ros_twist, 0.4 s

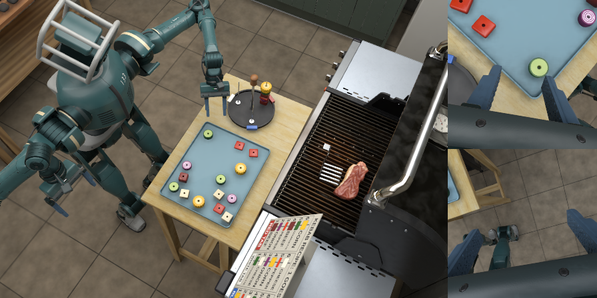R 303 -361 285, 29 -1 -96, 0 -100 1, 110. L 405 227 105, 35 -45 -82, -79 -61 0, 54. Base. Camera 943 -515 1453, -27 40 -87, 83 56 0

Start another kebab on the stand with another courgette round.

right_twist: {linear: {x: 0.000, y: 0.000, z: 0.000}, angular: {x: 0.00, y: 0.00, z: 0.00}}
right_gripper: {position: 0.110}
left_twist: {linear: {x: -0.009, y: -0.109, z: -0.100}, angular: {x: -0.01, y: 0.00, z: 0.27}}
left_gripper: {position: 0.054}
cmd_vel: {linear: {x: 0.000, y: 0.000}, angular: {z: 0.000}}
